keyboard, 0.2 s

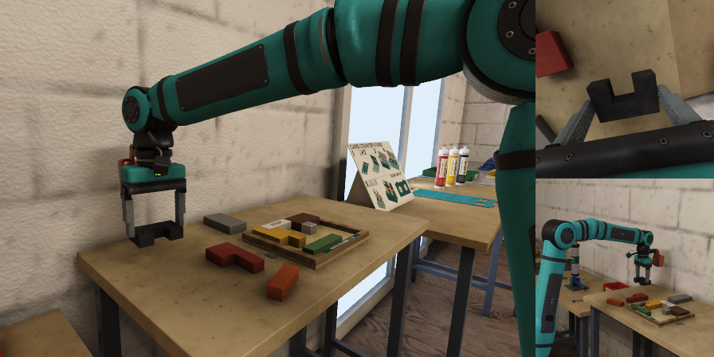R -218 205 588, 0 100 0, -75 0 -67, 89. Camera 1132, 0 17 98, 100 -3 0

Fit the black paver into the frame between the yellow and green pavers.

> d28 r3 w7 e15 x10
